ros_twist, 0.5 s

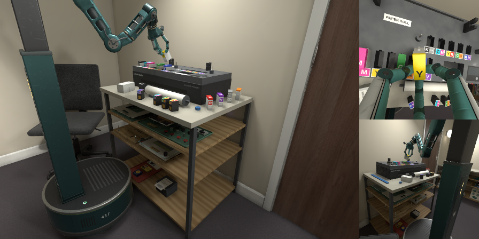R 539 -85 1039, 41 -13 -90, -22 -97 4, 21, tips 0 -19 152, 18 10 152, -15 8 152. Base. Camera -183 -1149 1107, 58 71 -38, 78 -63 2

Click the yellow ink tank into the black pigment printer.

twist: {linear: {x: -0.031, y: 0.188, z: -0.037}, angular: {x: 0.51, y: 0.48, z: -0.32}}
gripper: {position: 0.006}
thumb: {thumb_x: 0.000, thumb_y: 0.000, thumb_z: 0.000}
index: {index_x: 0.000, index_y: 0.000, index_z: 0.000}
middle: {middle_x: 0.000, middle_y: 0.000, middle_z: 0.000}
cmd_vel: {linear: {x: 0.000, y: 0.000}, angular: {z: 0.000}}
